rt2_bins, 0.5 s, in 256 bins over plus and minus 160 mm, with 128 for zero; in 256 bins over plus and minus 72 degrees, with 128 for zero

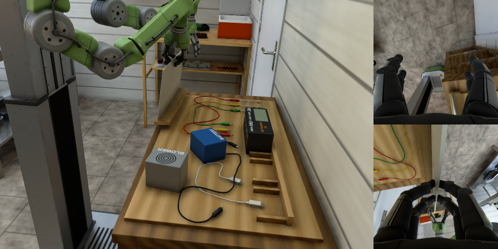R 320 204 218, -15 51 -85, -99 -1 17, 0, tips 19 -6 147, 18 7 146, -18 7 147, -18 -6 146. L 298 613 168, -14 14 -98, 95 -25 -17, 126, tips 18 74 147, 18 -74 147, -18 -74 147, -18 74 147. Base. Camera 515 -992 535, -10 89 -44, 99 13 3

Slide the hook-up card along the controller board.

0 140 180 124 128 128 128 255 128 128 128 128 128 128 128 128 128 128 128 128 128 128 128 128 128 128 0 128 128 128 128 128 128 128 128 128 128 128 128 128 128 128
